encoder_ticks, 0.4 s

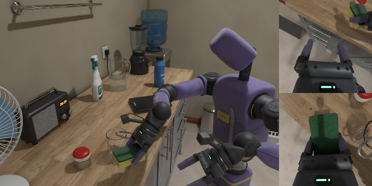R joints 93 8 -78 70 48 -78 -121, 535 15 999, 65 3 -76, 5 -100 0, 59. L joints 66 72 -50 120 -117 52 30, 450 199 1035, 79 -31 -54, -36 -93 0, 68. Torso joints 328. Camera 743 546 1475, -38 -83 -40, -91 42 -1
3104,2139,1165,2845,2599,1158,670,59,2805,2868,1481,3417,716,2643,2384,68,328

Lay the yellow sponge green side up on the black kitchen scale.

3191,2261,1222,3102,2663,891,860,57,2806,2867,1481,3417,717,2645,2384,68,327
